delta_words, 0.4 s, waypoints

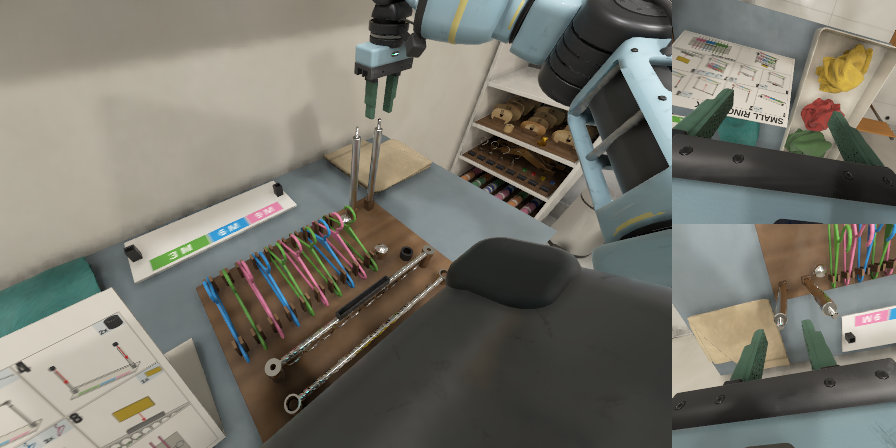R 93 236 560, 1 100 1, -80 1 -60, 41. L -467 78 -198, 0 100 0, -80 0 -61, 110. Base. Head -37 47. Camera 539, 0 73 68, 100 0 0

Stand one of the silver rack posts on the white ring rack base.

R right 4 down 77 tipaway 0 L right 0
